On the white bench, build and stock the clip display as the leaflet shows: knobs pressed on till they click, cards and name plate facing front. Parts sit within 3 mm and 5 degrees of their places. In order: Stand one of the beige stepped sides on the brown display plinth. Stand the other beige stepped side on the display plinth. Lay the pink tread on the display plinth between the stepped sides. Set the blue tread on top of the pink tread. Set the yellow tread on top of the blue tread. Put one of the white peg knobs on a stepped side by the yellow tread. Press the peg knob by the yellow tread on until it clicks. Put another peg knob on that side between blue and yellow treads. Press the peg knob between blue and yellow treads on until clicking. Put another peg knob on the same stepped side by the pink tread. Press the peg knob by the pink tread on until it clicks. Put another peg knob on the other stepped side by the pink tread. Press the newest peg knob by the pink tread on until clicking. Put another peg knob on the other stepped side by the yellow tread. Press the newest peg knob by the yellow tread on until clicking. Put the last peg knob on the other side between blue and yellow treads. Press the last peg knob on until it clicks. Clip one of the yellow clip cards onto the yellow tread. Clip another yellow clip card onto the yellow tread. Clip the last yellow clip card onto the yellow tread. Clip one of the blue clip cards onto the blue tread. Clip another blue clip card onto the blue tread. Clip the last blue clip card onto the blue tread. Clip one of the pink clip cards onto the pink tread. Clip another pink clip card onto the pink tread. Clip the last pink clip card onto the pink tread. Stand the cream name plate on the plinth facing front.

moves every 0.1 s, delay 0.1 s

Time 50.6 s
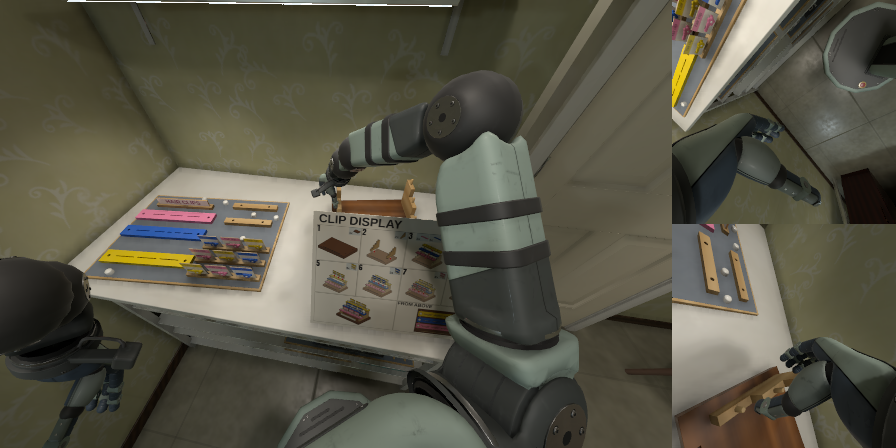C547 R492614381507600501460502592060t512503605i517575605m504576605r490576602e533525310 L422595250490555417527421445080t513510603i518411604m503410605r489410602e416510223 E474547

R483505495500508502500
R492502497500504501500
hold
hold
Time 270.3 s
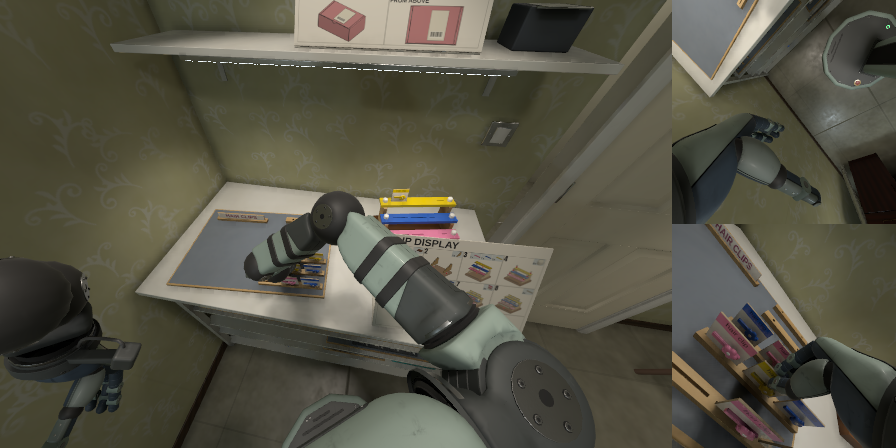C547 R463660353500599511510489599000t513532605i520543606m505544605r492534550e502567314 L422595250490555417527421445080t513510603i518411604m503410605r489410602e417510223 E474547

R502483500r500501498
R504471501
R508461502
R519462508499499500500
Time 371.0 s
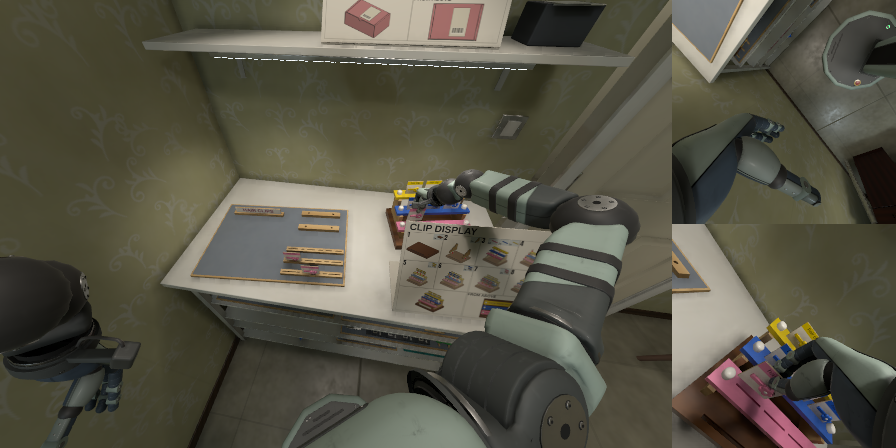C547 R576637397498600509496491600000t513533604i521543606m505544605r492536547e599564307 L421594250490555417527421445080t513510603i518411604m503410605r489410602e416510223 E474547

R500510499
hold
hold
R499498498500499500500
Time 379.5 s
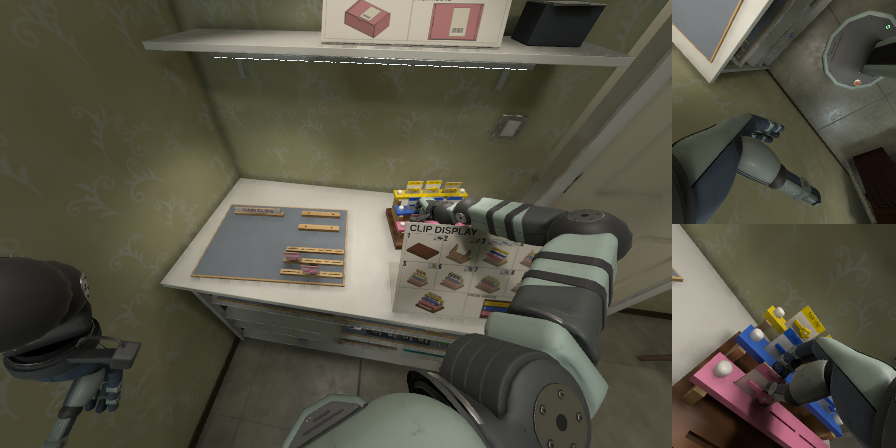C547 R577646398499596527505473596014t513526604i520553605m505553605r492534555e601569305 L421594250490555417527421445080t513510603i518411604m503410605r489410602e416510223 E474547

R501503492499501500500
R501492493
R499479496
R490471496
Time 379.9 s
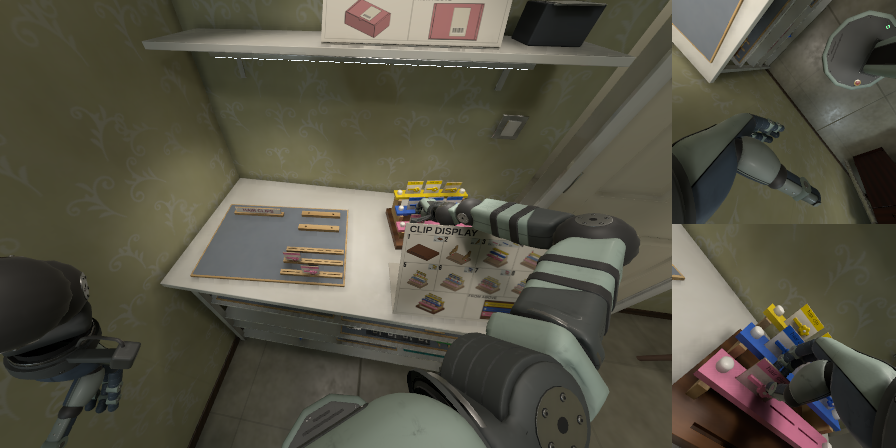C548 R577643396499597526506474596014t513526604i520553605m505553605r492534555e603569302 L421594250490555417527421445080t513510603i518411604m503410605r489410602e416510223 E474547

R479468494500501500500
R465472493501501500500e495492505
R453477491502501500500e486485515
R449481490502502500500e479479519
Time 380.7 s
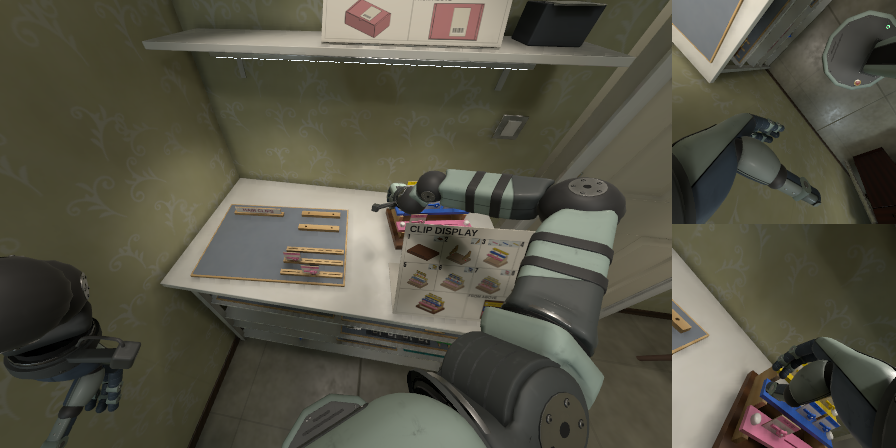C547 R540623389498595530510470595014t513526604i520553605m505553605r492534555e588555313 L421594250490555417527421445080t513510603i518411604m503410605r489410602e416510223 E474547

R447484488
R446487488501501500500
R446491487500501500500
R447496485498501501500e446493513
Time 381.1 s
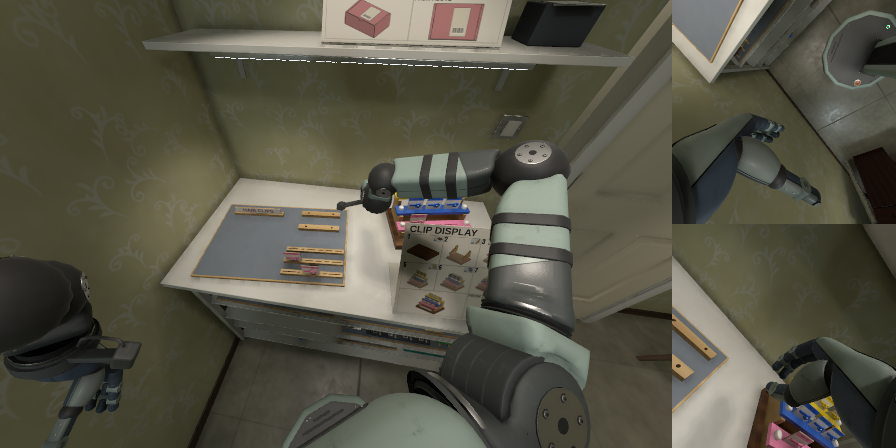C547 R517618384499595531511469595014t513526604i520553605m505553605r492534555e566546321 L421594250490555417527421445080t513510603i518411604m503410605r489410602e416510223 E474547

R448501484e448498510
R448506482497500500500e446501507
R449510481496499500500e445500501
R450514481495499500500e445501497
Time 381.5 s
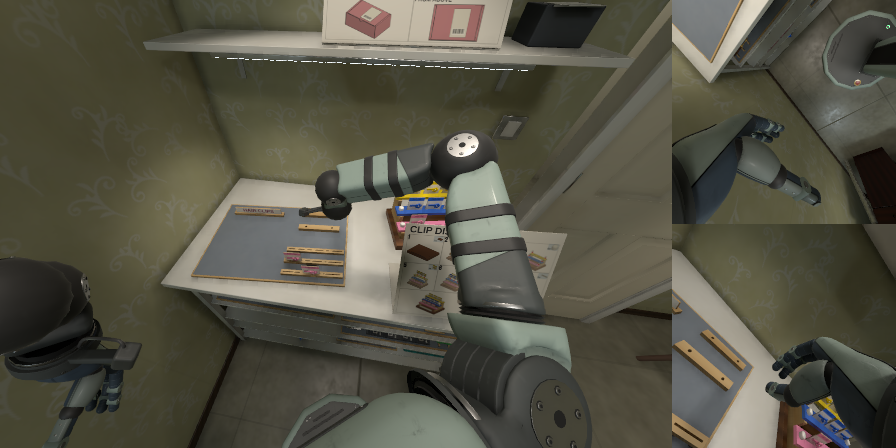C547 R494621377498596526511474596014t513526604i520553605m505553605r492534555e543546324 L422595250490555417527421445080t513510603i518411604m503410605r489410602e416510223 E474547

R452517481494499499500
R453519481494499499500
R453522481494498500500
R457525482495498500500
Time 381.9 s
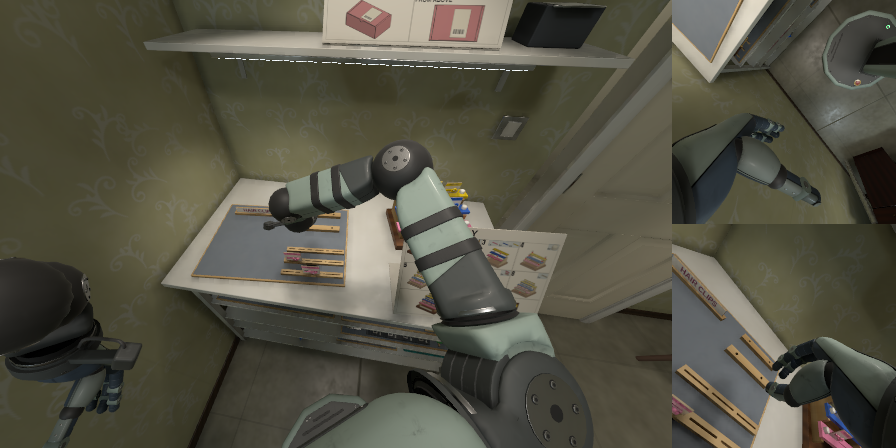C547 R473630369499598517510483598014t513526604i520553605m505553605r492534555e522551322 L422595250490555417527421445080t513510603i518411604m503410605r489410602e417510223 E474547

R462529484495499500500
R475536489
R489541495499499500500
R498534498
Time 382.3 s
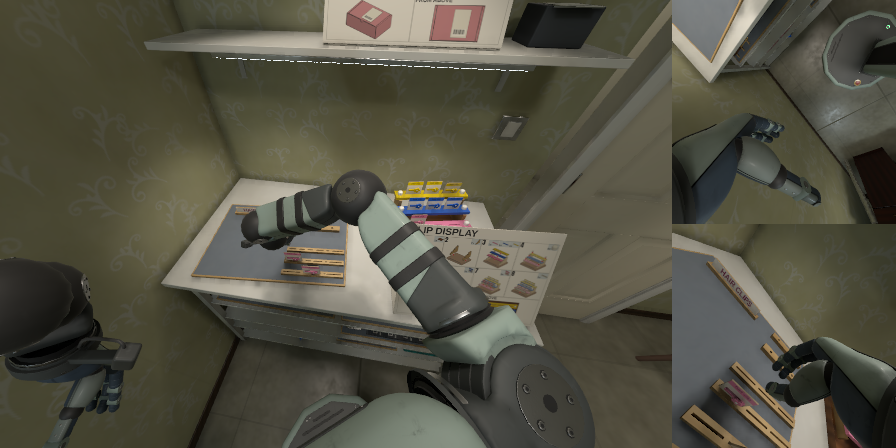C547 R461646364500599512508488599014t513526604i520553605m505553605r492534555e509562319 L422595250490555417527421445080t513510603i518411604m503410605r489410602e417510223 E474547

R502524499
R502512500
hold
hold
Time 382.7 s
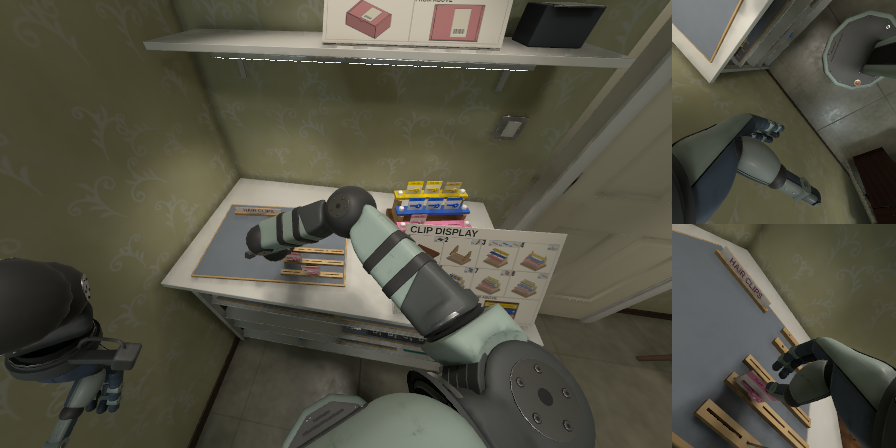C547 R461652364500599512508488599014t513526604i520553605m505553605r492534555e507567318 L422595250490555417527421445080t513510603i518411604m503410605r489410602e417510223 E474547

hold
hold
R502499499
hold
R502503499
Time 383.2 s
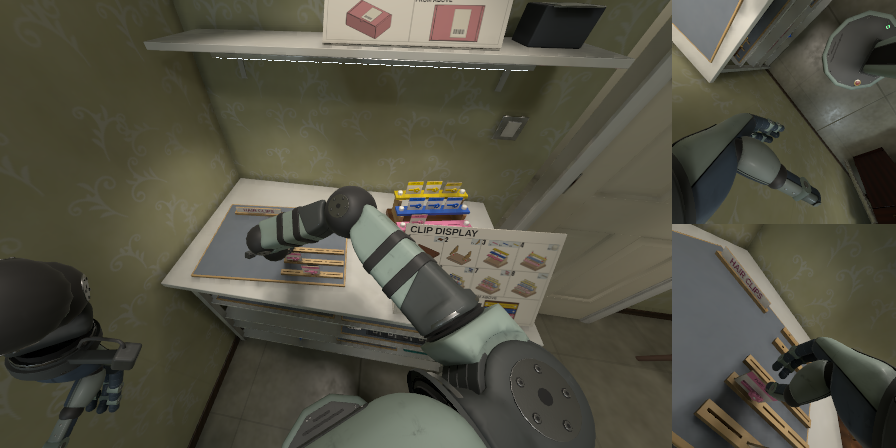C547 R461652364500599512508488599014t513526604i520553605m505553605r492534555e508567318 L422595250490555417527421445080t513510603i518411604m503410605r489410602e417510223 E474547

R504511499499500500500
R504517499
R503517500
R501511500
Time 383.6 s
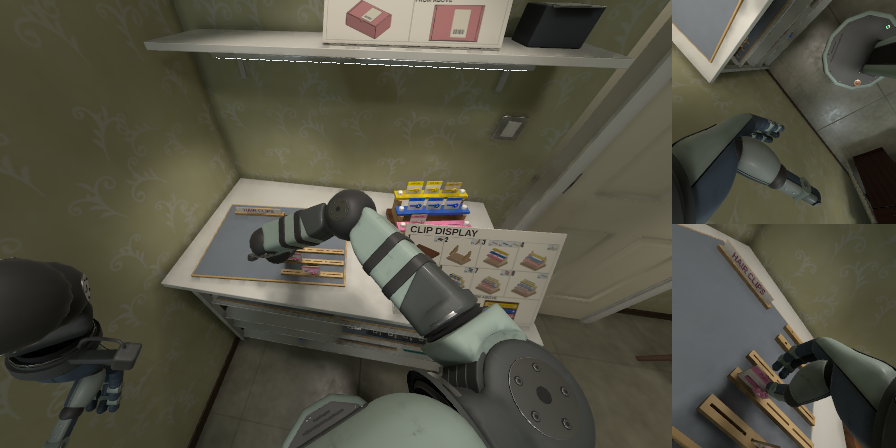C547 R462658364500599511508489599014t513526604i520553605m505553605r492534555e507571319 L422595250490555417527421445080t513510603i518411604m503410605r489410602e417510223 E474547

R501504499
hold
hold
hold
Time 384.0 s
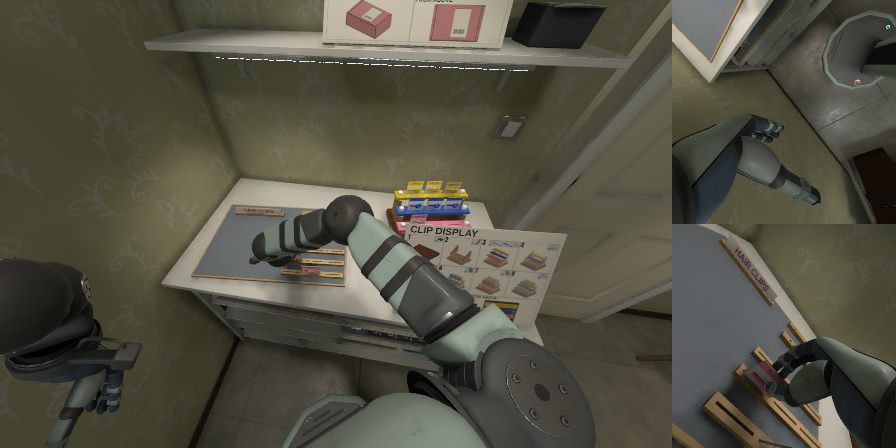C547 R462660364500599511508489599014t513526604i520553605m505553605r492534555e507572318 L422595250490555417527421445080t513510603i518411604m503410605r489410602e417510223 E474547

hold
hold
hold
R503500500
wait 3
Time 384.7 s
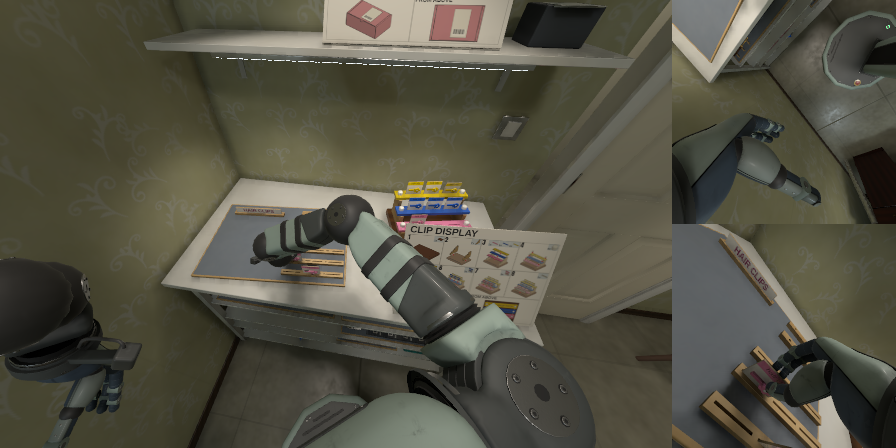C547 R462660364500599511508489599014t513526604i520553605m505553605r492534555e507572319 L422595250490555417527421445080t513510603i518411604m503410605r489410602e417510223 E474547

Rt500502500i500497500m500497500
Rt500504500i500495500m500495500
Ri500495500
Rt500504500i499494500m500495500
Rt500504500i499494500m500495500
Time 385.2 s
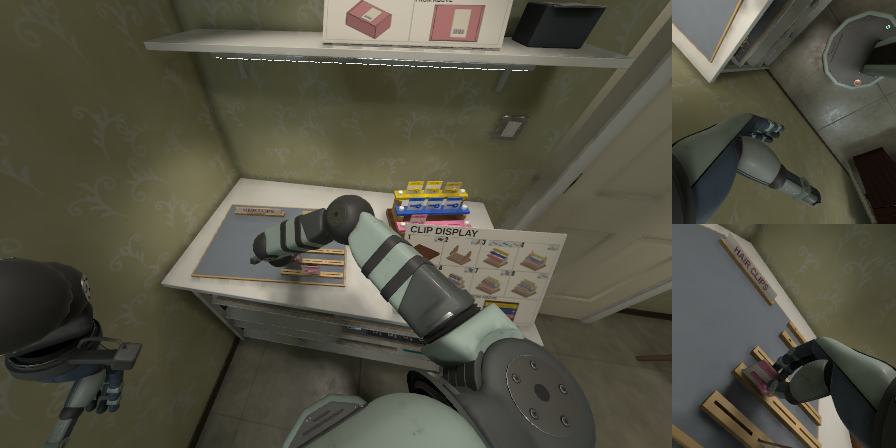C547 R462660364500599511508489599005t513530604i520548606m505548605r492534555e507572319 L422595250490555417527421445080t513510603i518411604m503410605r489410602e417510223 E474547

Rt500504500i500494500m500495500
Rt500504500m500496500
Rt500501499i500498499m500499499
Rt501506498i499497498m500498498r500500499
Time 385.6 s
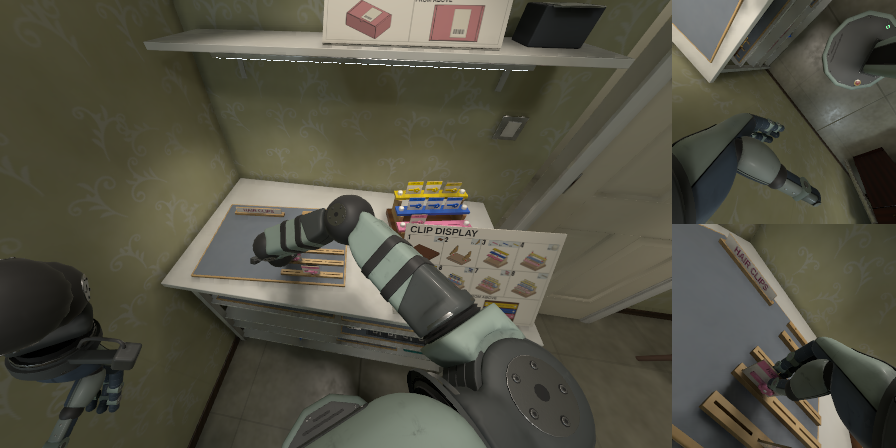C547 R462660364500599511508489599000t513531605i521544606m505544606r492534555e507572319 L422595250490555417527421445080t513510603i518411604m503410605r489410602e417510223 E474547

Rt501509497i498496498m500497498r500500497
R501499500
hold
Ri499495498r500500498
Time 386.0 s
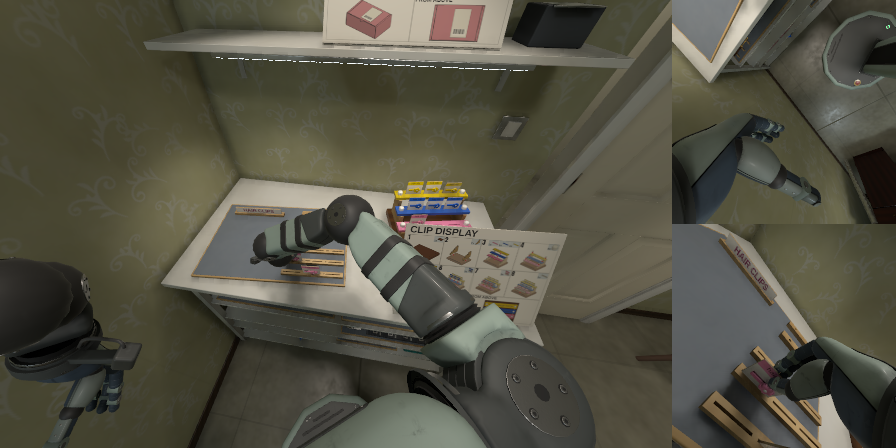C547 R462660365500599511508489599000t513533604i520544606m505544605r492534552e507572319 L422595250490555417527421445080t513510603i518411604m503410605r489410602e417510223 E474547

Rm499496498r500500498
Rr500500498
hold
R501495499r500500498
R502485499
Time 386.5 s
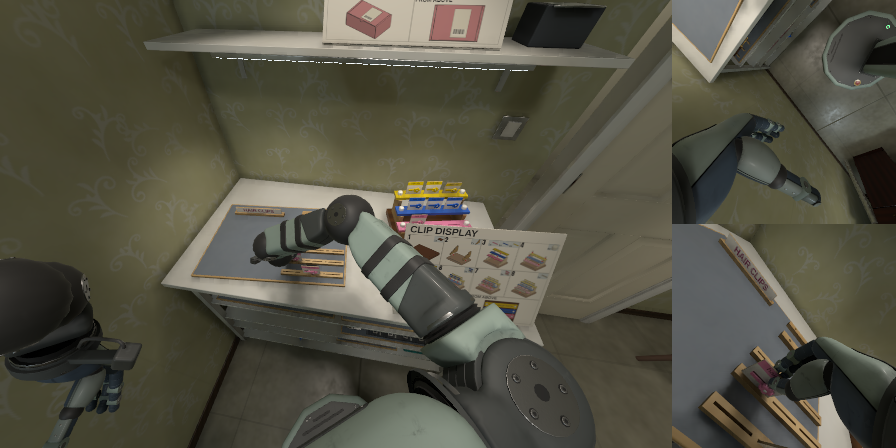C547 R462660365500599511508489599000t513533604i520543605m505544605r492534550e507571319 L422595250490555417527421445080t513510603i518411604m503410605r489410602e417510223 E474547

R509478501e512486506
R524478504r500501498
R539482508500499500500
R548484511
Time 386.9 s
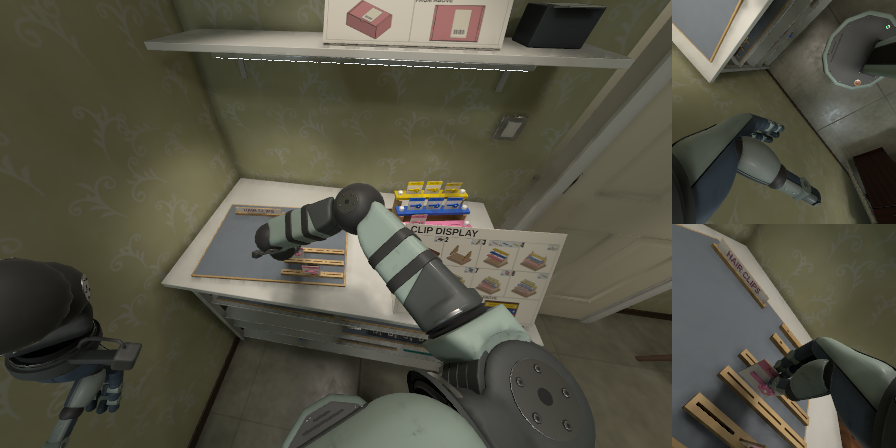C547 R469652366500599512508488599000t513533604i520543605m505544605r492535548e518563323 L422595250490555417527421445080t513510603i518411604m503410605r489410602e417510223 E474547

R550486512499499500500
R550486511499499500500r500501499
R549486511500499500500e551487506
R549486510500499500500
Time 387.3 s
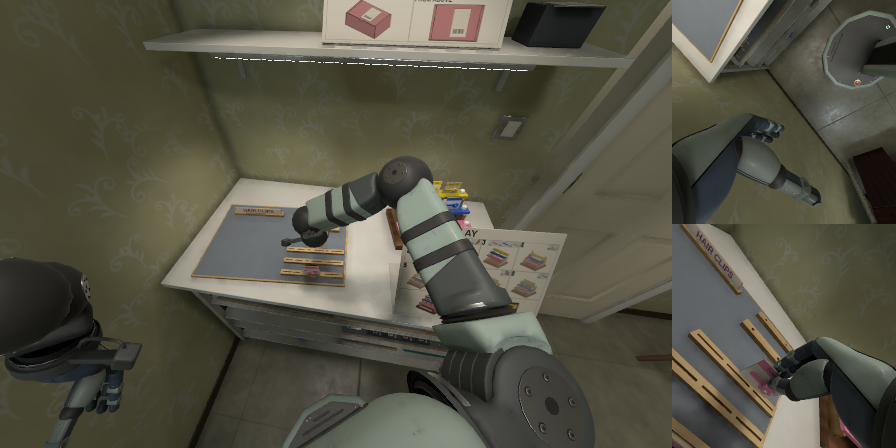C548 R490645371499599511506489599000t513533604i520543605m505544605r492536547e539555327 L422595250490555417527421445080t513510603i518411604m503410605r489410602e416510223 E474547

R549486511499499500500
R550486511499499500500
R550486511
R549486511500499500500
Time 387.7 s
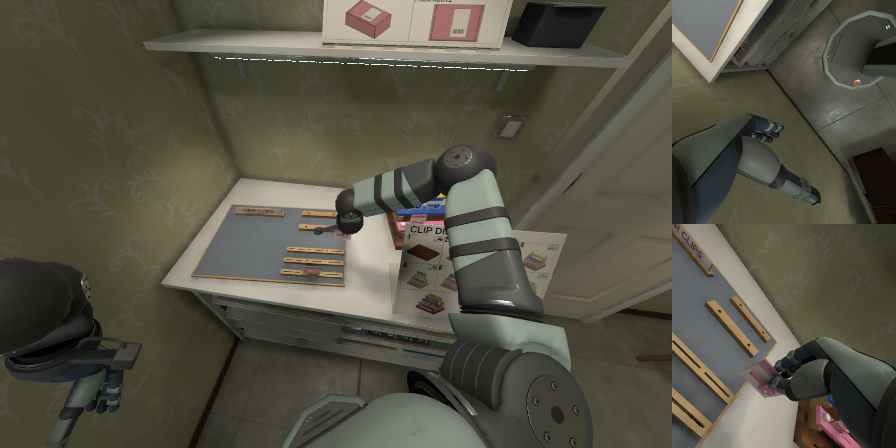C547 R512640376499599510504490599000t513533604i520543605m505544605r492536546e561550324 L422595250490555417527421445080t513510603i518411604m503410605r489410602e416510223 E474547

R549486511
R550486510500499500500e548504482
R549486510500498500500e546508480
R549486511e540509479
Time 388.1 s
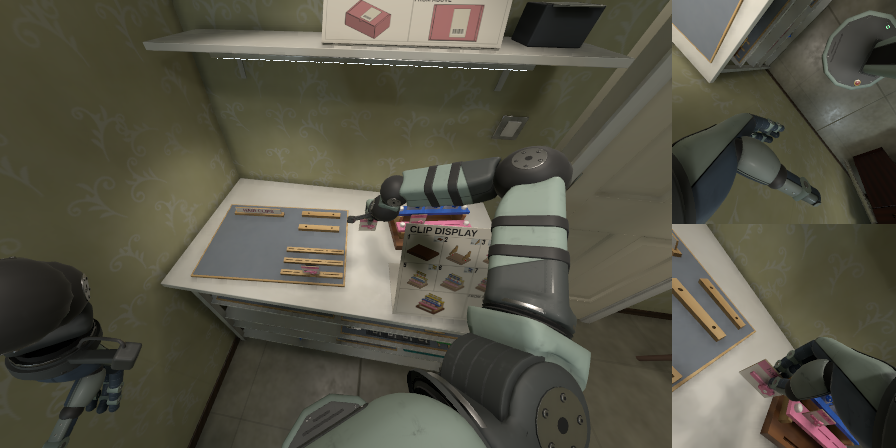C547 R534634382498599510502490599000t513533604i520543605m505544605r492536546e583551316 L421595250490555417527421445080t513510603i518411604m503410605r489410602e416510223 E474547

R549486511499499499500e534510479
R548486510
R548486510500499499500
R548485510500499500500
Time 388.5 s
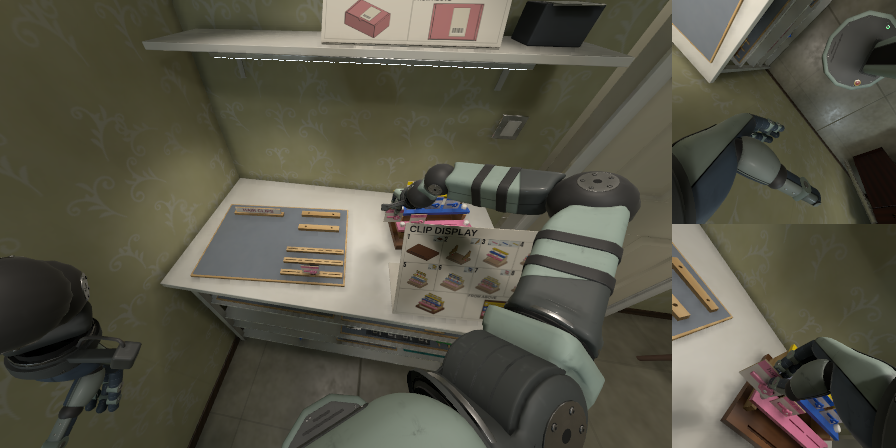C547 R555627387498600510500490600000t513533604i520543605m505544605r492536546e597556306 L421594250490555417527421445080t513510603i518411604m503410605r489410602e416510223 E474547

R548485510500499500500
R548486510500499499500
R548487510500499499500
R548487511500499500500
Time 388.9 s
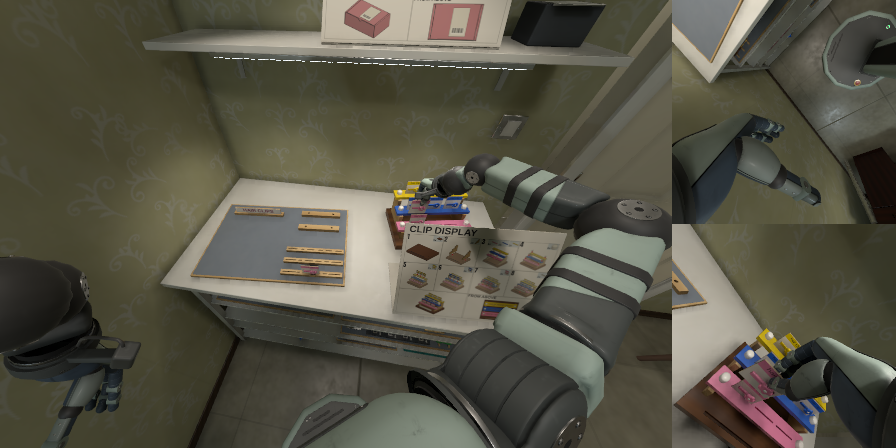C547 R577622392498600510498490600000t513533604i520543605m505544605r492536546e604561300 L421594250490555417527421445080t513510603i518411604m503410605r489410602e416510223 E474547

R544498510499499500500
R533518507
R521534504
R509540502
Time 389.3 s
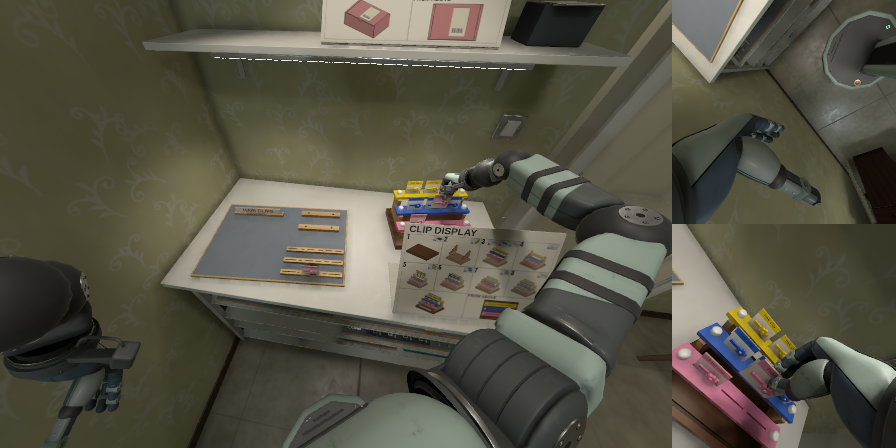C547 R594626397498600509497491600000t513533604i520543605m505544605r492536546e603563301 L421594250490555417527421445080t513510603i518411604m503410605r489410602e416510223 E474547

R501537500501499500500
R498527499
R499516498
R499505497
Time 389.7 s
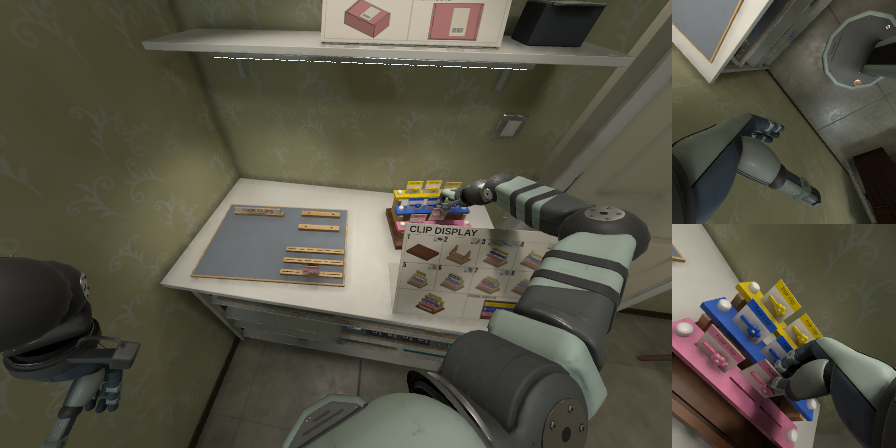C548 R595640397497600509496491600000t513533604i520543605m505544605r492536546e601566304 L421594250490555417527421445080t513510603i518411604m503410605r489410602e416510223 E474547

hold
R500499498
hold
hold
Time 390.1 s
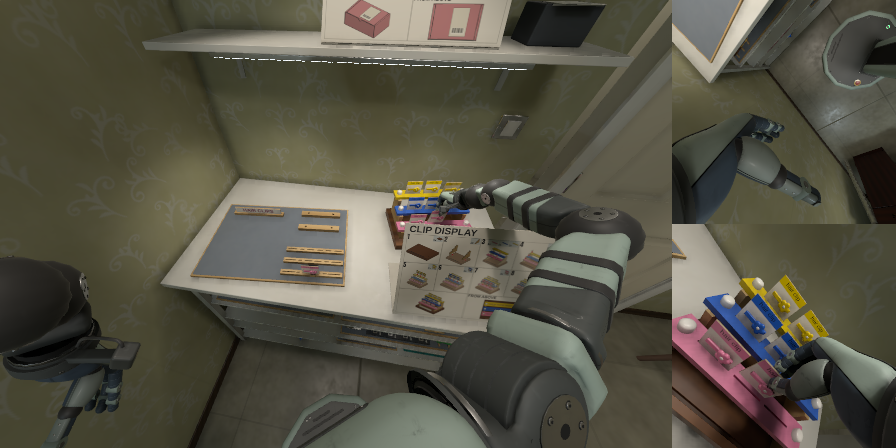C547 R595641397497600509496491599000t513533604i520543605m505544605r492536546e601566304 L421594250490555417527421445080t513510603i518411604m503410605r489410602e416510223 E474547

hold
R499498498
hold
R499499498500500499500
R499500498499501497500
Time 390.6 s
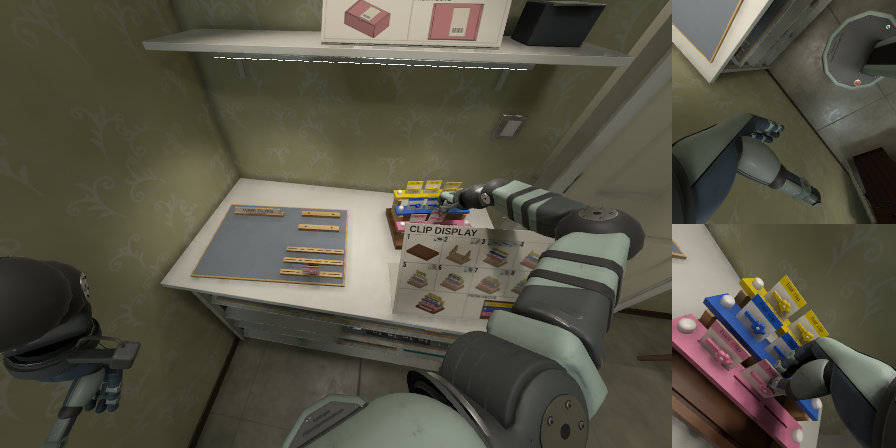C547 R595641397498600509496491599000t513533604i520543605m505544605r492536546e601566304 L421594250490555417527421445080t513510603i518411604m503410605r489410602e416510223 E474547

R498501498498501496500
R497501499498500496500
R498501498499500496500
R498501498499501496500
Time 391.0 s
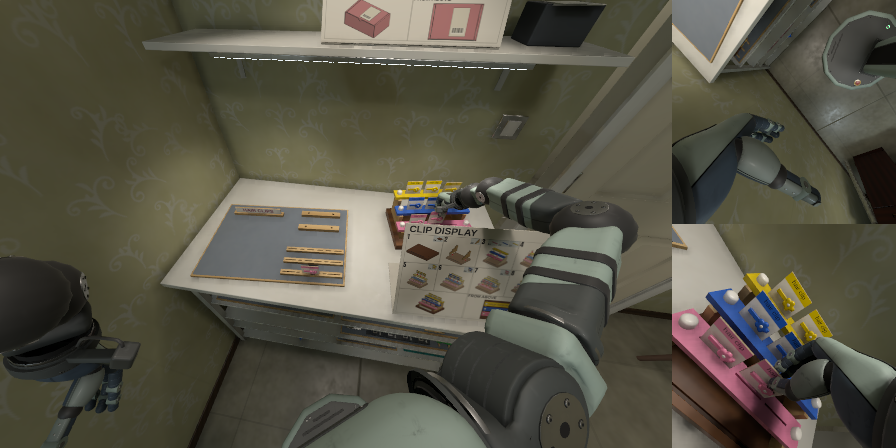C547 R595643397504600507497494600000t513533604i520543605m505544605r492536546e599565306 L421594250490555417527421445080t513510603i518411604m503410605r489410602e416510223 E474547

R498500498499501497500
hold
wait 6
R499498498
R498498497t500509497m500497499
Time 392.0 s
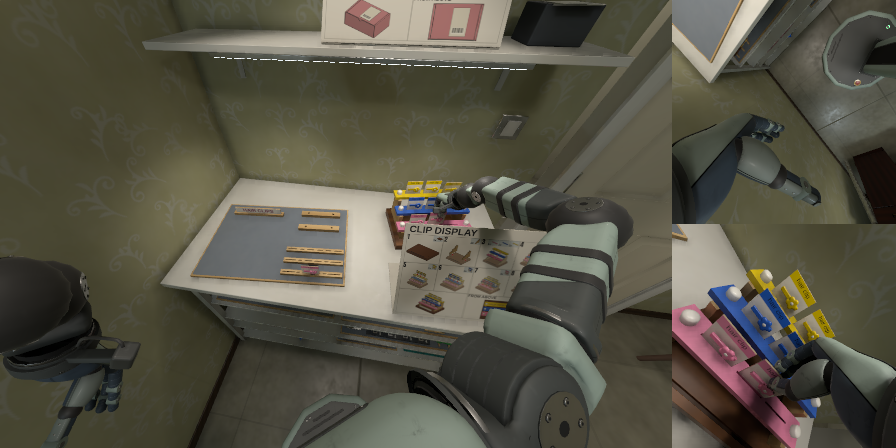C547 R594643397507600505497495600000t513533604i520543605m505544605r492536546e598564307 L421594250490555417527421445080t513510603i518411604m503410605r489410602e416510223 E474547

hold
hold
R500500498
R500502498
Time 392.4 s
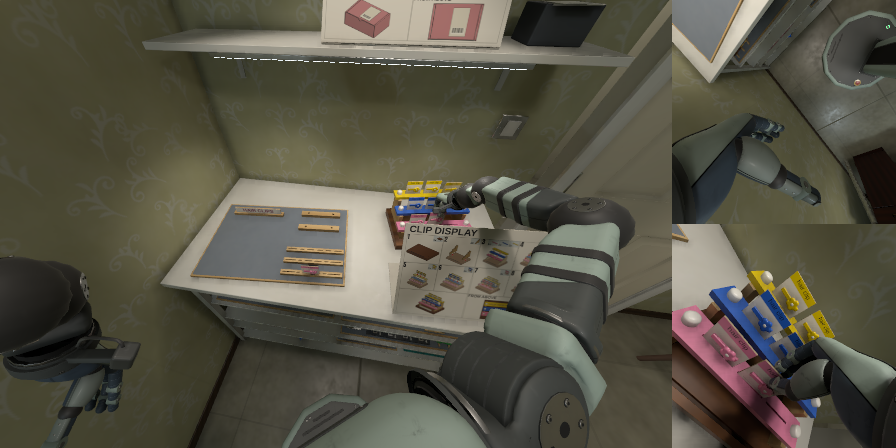C547 R594643397507600506497495600000t512533604i520543605m505544606r492536546e598564307 L421594250490555417527421445080t513510603i518411604m503410605r489410602e416510223 E474547

R500502499
hold
R499499499
hold
